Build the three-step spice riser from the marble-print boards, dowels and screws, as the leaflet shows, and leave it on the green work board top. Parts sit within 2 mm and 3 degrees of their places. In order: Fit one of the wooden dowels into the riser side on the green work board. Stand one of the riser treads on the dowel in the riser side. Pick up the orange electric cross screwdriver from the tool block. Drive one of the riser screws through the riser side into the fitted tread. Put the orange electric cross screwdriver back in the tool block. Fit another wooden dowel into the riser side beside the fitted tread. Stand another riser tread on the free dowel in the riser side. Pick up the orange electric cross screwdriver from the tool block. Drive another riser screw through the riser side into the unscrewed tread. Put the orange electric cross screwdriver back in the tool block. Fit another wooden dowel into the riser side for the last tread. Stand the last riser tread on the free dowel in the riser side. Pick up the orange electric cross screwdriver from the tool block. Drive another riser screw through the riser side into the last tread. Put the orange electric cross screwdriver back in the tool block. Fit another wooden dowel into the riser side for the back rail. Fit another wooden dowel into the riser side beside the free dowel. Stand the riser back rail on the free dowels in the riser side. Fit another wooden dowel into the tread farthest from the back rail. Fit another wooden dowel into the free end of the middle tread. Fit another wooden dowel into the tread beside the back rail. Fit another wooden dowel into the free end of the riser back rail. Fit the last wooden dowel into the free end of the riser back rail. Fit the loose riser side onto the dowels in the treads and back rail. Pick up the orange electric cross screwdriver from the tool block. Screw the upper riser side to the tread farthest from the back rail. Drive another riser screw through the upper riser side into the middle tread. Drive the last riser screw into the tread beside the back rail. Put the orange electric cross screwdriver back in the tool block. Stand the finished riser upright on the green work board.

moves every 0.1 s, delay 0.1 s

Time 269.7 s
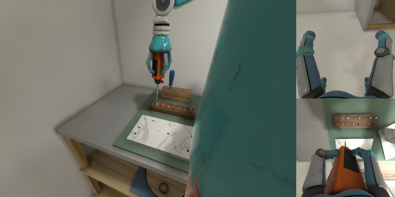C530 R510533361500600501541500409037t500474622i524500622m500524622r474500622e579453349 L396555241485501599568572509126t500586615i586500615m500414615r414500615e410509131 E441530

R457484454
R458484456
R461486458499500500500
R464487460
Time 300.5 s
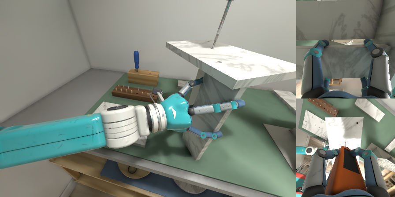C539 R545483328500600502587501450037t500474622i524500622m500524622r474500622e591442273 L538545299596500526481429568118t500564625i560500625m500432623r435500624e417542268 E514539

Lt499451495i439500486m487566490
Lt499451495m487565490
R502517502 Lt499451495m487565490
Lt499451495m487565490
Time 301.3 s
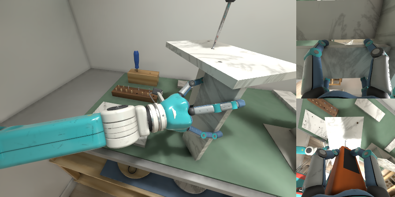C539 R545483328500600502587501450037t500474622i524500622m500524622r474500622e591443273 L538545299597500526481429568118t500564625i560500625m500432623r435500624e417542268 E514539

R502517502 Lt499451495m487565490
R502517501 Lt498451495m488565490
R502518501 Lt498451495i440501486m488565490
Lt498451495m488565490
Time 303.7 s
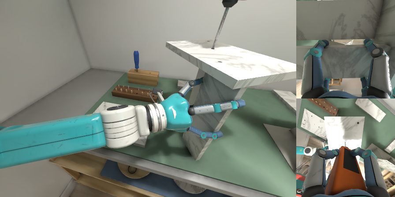C539 R544485328500600502587501451037t500474622i524500622m500524622r474500622e591444273 L538545299597500526481429568118t500564625i560500625m500432623r435500624e417542268 E514539

Lt498451495i440501486m488565491r576501479
Lt498451495i439501486m488565491r576501479
R503517502 Lt498451495i439501486m488565491r576501479
Lt498451495i439501486m488565491r576501479
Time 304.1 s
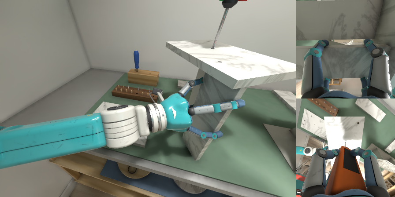C539 R544486328500600502587501451037t500474622i524500622m500524622r474500622e591444273 L538545299597500526481429568118t500564625i560500625m500432623r435500624e417542268 E514539

Lt498451495i439501486m488565491r576501479
R502517502 Lt498451495i439501486m488564491r577501479
Lt498451495i439501486m488564491r577501479
R502518502 Lt498451495i439501486m488564491r577501479
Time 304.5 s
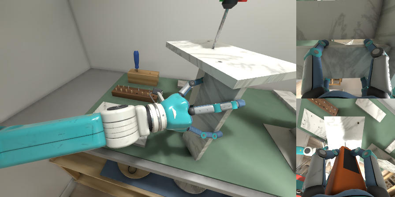C539 R545486328500600502587501451037t500474622i524500622m500524622r474500622e592444273 L538545299597500526481429568118t500564625i560500625m500432623r435500624e417542268 E514539

Lt498451495i440501486m488564491r577501479
R502518501 Lt498451495i439501486m488564491r577501479
Lt498451495i439501486m488564491r577501479
Lt498451495i439501486m488564491r577501479
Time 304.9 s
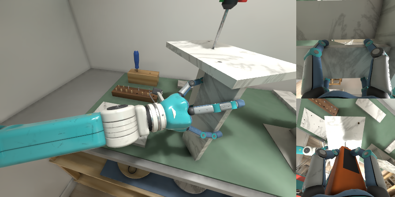C539 R545486328500600502588501452037t500474622i524500622m500524622r474500622e592444273 L538545299597500526482429568118t500564625i560500625m500432623r435500624e417542269 E514539

Lt498451495i439501486m488564491r577501479
Lt498451495i439501486m488564491r577501479
R503516502 Lt498451495i439501486m488564491r577501479
R503507502 Lt498451495i439501486m488564491r577501479
R502501502 Lt498451495i439501486m488564491r577501479
R501500501 Lt498451495i439501486m488564491r577501479
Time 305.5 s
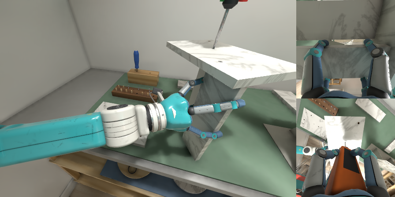C539 R545486328500600501588500452037t500474622i524500622m500524622r474500622e591444273 L538545299597500525482429568118t500564625i560500625m500432623r435500624e417542268 E514539

Lt498451495i440501486m488564491r577501478
Lt498451495i440501486m488564491r577501478
Lt498451495i439501486m488564491r577501478
R501499500 L500498501500500500500t498451495i439501486m488564491r577501478
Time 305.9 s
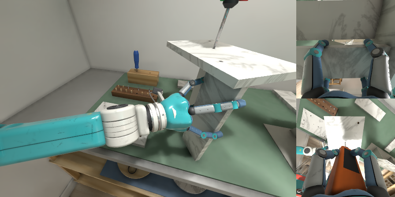C539 R545486328501600501587500451037t500474622i524500622m500524622r474500622e591444273 L538545299597500525482429568118t500563625i560500625m500432623r435500624e416541269 E514539

R500496500 L500493502496500499500t498451495i440501486m488564491r577501478
R500490498501500500500 L499485505490500497500t498451495i439501486m488564491r577501478
R501482491501499500500 L498474508481500494500t498451495i439501486m488564491r577501479
R503476481500499500500 L496467512475499493500t498451495i439501486m488564491r577501478e496488519
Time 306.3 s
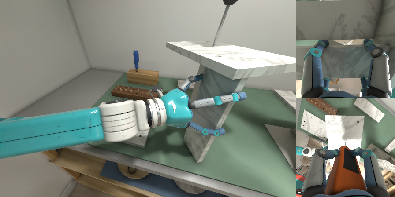C539 R545484328500600502587500451037t500474622i524500622m500524622r474500622e591443272 L537542301597501525481437575118t500563625i560500625m500432623r435500624e416540270 E514539

R507474473 L497468512472500492500t498451495i440501486m488564491r577501478e497489517
R511475464 L496474514471500490500t498451495i440501486m488564491r577501478e498490514
R515475455 L495484516471500490500t498451495i440501486m488564491r577501478e497492510
R517476449 L495491518471500490500t498451495i440501486m488564491r577501478e498494507
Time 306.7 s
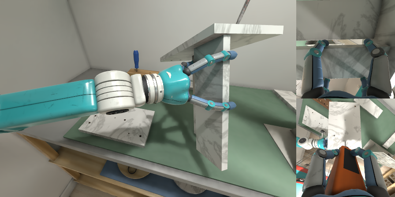C539 R549474316500600503587502451037t500474622i524500622m500524622r474500622e598438266 L536533307597502525476480595118t500564625i560500625m500432623r435500624e414535278 E514539

R517480447 L494492522471499490500t500450495i431500478m500570489r573500481e498494507
R515480453498499500500 L494495520472499490500e498494507
R513481458 L493496521472500491500e498493509
R511483465 L493496521471500491500e497491511
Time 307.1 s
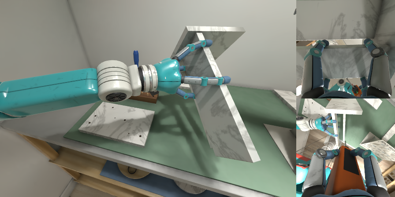C539 R556466296500600503588501452037t500474622i524500622m500524622r474500622e612433255 L534532316597501525476528593118t500564625i560500625m500432623r435500624e413531283 E514539

R508488475 L494495520471500490500
R504492484 L494496520472500490500
L494495520472500491500
R500497497 L494494519471500491500
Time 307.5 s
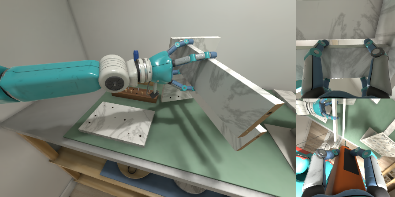C539 R559462287500600502588501452037t500474622i524500622m500524622r474500622e617431248 L531531325597500524482570570118t500564625i560500625m500433623r435500624e411526289 E514539

L494495518470500490500
L494498516469500490500
L495502515469500490500
L495507513469500490500
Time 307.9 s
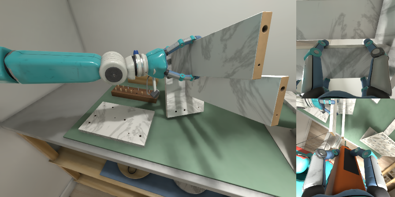C539 R559462287500600502588501452037t500474622i524500622m500524622r474500622e617431247 L529531334597500524493595529118t500564625i560500625m500433623r435500624e411517296 E514539

L496514511469500490500
L497520508469500490500
L498528505470500490500
L498535503470500490500
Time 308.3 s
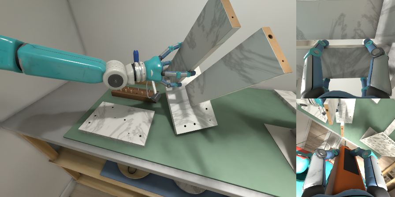C539 R559462287500600502588501452037t500474622i524500622m500524622r474500622e617431247 L528540339597500525505598482118t500564625i560500625m500433623r435500624e414511301 E514539

R499497498 L499543502469500490500
L500545501471500491500
L500542499476500492500
L499535498481500494500
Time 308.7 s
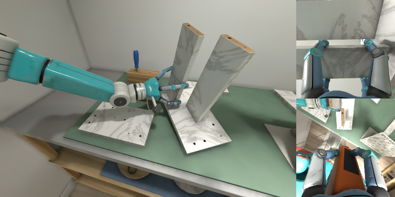C539 R559462287500600502588501452037t500474622i524500622m500524622r474500622e617430247 L528560340597500525515581444118t500563625i560500625m500433623r435500624e424514301 E514539

L499523497488500496500
L499514497495500497500
L500507498499500498500
L500504498
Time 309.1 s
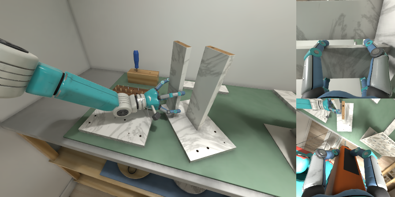C539 R559462287500600502588501452037t500474622i524500622m500524622r474500622e617431248 L528570340597499525519571432118t500563625i560500625m500432623r435500624e433520297 E514539

hold
Ri454500458r548500455
hold
hold
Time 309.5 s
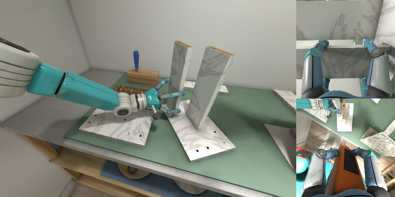C539 R559462287500600502588501452037t500474622i524500622m500524622r474500622e617431248 L528570341597500525518571432118t500563625i560500625m500432623r435500624e434519298 E514539

hold
L498502497
L498502497500500499500t500462499i445500489m500555497r559500492
Lt500487502i480500501m500519504r521500503
Lt500501500i501500500m500499500r500500501
Lt500502501i502500501m500498501r498500501
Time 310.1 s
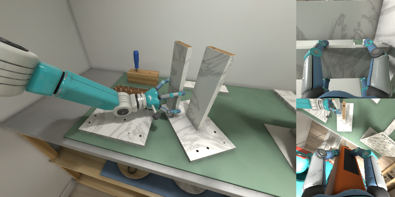C539 R559462287500600502588501452037t500474622i524500622m500524622r474500622e617431248 L528570340597501525517571431119t500564624i560500625m500432623r434500624e433519298 E514539

Lt500502501i502500501m500498501r498500501
Lt500502500i502500501m500498500r498500500
Lt500512495i514500496m500491495r489500494
L499501498t500521488i523500488m500483488r480500487
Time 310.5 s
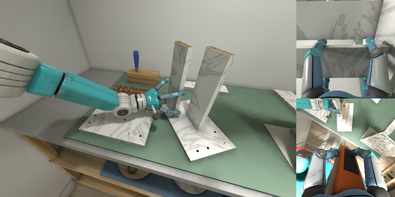C539 R559462287500600502588501452037t500474622i524500622m500524622r474500622e617431248 L528570340597499525518570431126t500568624i565500625m500426622r429500624e434519297 E514539

Lm500483489r479500486
Lt500509494i511500493m500493495r491500494
Lt500501499m500500501r500500499
Lt500498501m500503502r504500503
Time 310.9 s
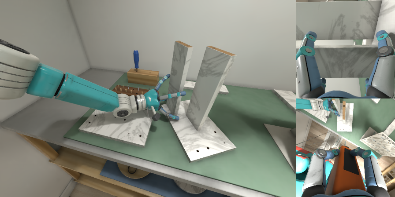C539 R559462287500600502588501452037t500474622i524500622m500524622r474500622e617431248 L528571340597499525518570431126t500588614i586500615m500411613r410500612e434520297 E514539

hold
hold
hold
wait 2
Rm500454455r548500454 L495498498
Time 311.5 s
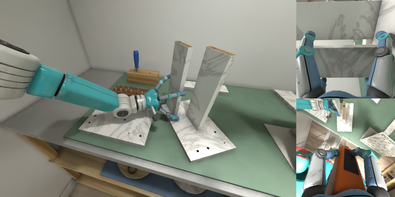C539 R559462287500600502588501452037t500474622i524500622m500524622r474500622e617431248 L528571340597499525518570431126t500586615i586500615m500414615r414500615e434520297 E514539

L488497496e488496503
L478496493e476494504
L470493491e466493503
L467491486e459492501
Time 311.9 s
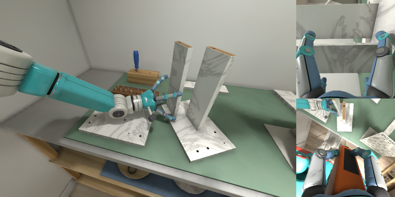C539 R559462287500600502588501452037t500474622i524500622m500524622r474500622e617431248 L523570339597499525518571432126t500586615i586500615m500414615r414500615e428519298 E514539

L468486480e456491499
L474478470e453490495
L481469463e454490491
L487467460e459492487
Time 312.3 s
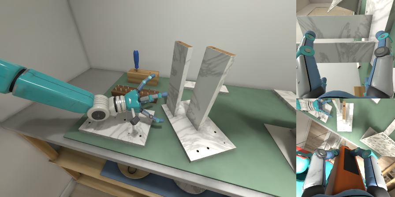C539 R559462287500600502588501452037t500474622i524500622m500524622r474500622e617431248 L510564330597500526518570432126t500586615i586500615m500414615r414500615e409515297 E514539

L491470463e468496486
L494477472e478498489
L496486483e487499493
L498493492e495500497
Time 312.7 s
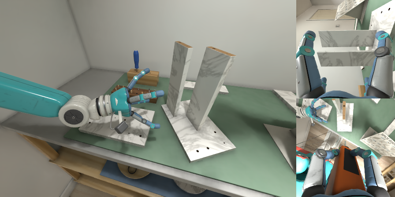C539 R559462287500600502588501452037t500474622i524500622m500524622r474500622e617431248 L505553316597500525518571432126t500586615i586500615m500414615r414500615e394512292 E514539

L500496497e499500500
Le501500501
L500499499
hold
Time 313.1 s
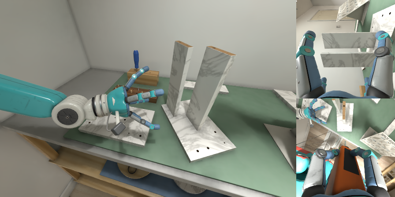C539 R559461287500600502588501452037t500474622i524500622m500524622r474500622e617431248 L504551314597499525518571432126t500586615i586500615m500414615r414500615e392512291 E514539

hold
hold
L500499499
hold
L500499499
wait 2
B499500502
B497500509
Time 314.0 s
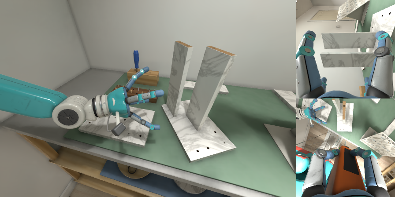C539 R559462287500600502588501452037t500474622i524500622m500524622r474500622e617431248 L505551314597499525518571432126t500586615i586500615m500414615r414500615e393512291 E514539

B494500520
B490500532
R498497497 B487501542
L498498498 B484502551
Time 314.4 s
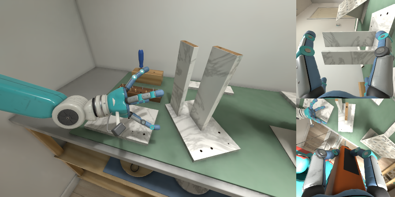C539 R559462287500600502588501452037t500474622i524500622m500524622r474500622e617431247 L505551314597499525518570431126t500586615i586500615m500414615r414500615e392512291 E514539

R499498500 L499499499500499500500 B482503561
Rt500536474i454501459m499454455r548501453 L499499500 B480504572
B478505583
R499498499 B476506592
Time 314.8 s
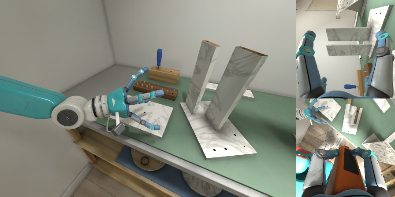C539 R559462287500600502588501452037t500474622i524500622m500524622r474500622e617431248 L504551314597499526519571432126t500586615i586500615m500414615r414500615e392513291 E514539

B475507602
L499499499 B475509606
B475511607
R500498500 B476512608
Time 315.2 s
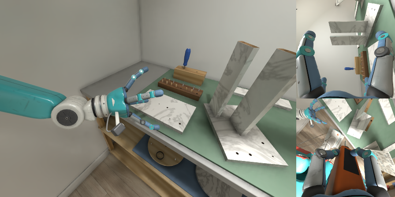C539 R559462287500600502588501452037t500474622i524500622m500524622r474500622e617431248 L504551314597499526519571432126t500586615i586500615m500414615r414500615e392513291 E514539

L500499500 B478514606
B480516601
B482518595
B483519591
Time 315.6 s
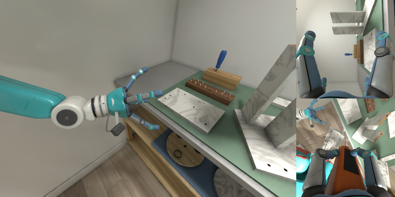C539 R559462287500600502588501452037t500474622i524500622m500524622r474500622e617431249 L504551314597499526519571432126t500586615i586500615m500414615r414500615e392512291 E514539

B485520582
B488522573
L501499500 B491524563
B493524550
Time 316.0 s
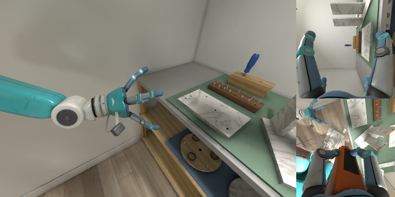C539 R559462287500600502588501452037t500474622i524500622m500524622r474500622e617431249 L504551314597499526519571432126t500586615i586500615m500414615r414500615e392513291 E514539

R501498500 B496525535
B501527524
L500499500 B508528516
B517528513
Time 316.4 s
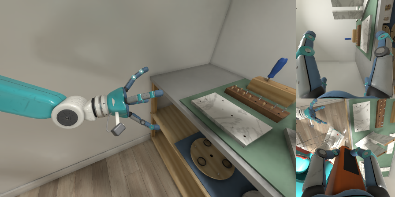C539 R559461287500600502588501452037t500474622i524500622m500524622r474500622e617431249 L504551314597499526519571432126t500586615i586500615m500414615r414500615e392513292 E514539

B526528518
B534529531
B540529541
B545530549
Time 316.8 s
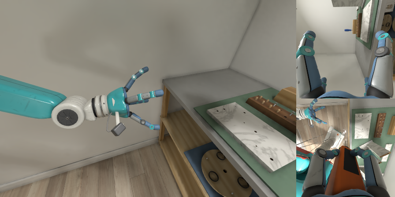C539 R559462287500600502588501452037t500474622i524500622m500524622r474500622e617431249 L504551314597499526519571432126t500586615i586500615m500414615r414500615e392513291 E514539

B548531553
B550533554
B548534550
B545535545
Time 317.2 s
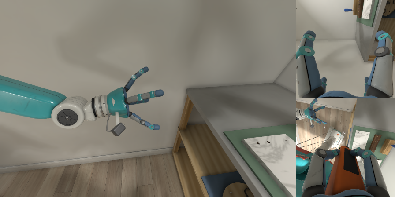C539 R559462287500600502588501452037t500474622i524500622m500524622r474500622e617431248 L504551314597500526519571432126t500586615i586500615m500414615r414500615e392513291 E514539

B540537537
B532538526
B523540513
B513541498
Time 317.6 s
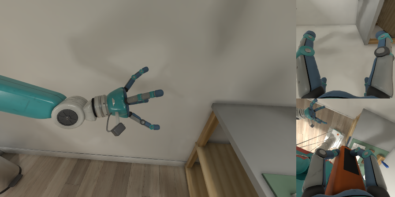C539 R559462287500600502588501452037t500474622i524500622m500524622r474500622e617430248 L504551314597500526519570431126t500586615i586500615m500414615r414500615e392512290 E514539

B504542486
hold
R501497495 L501497497
hold
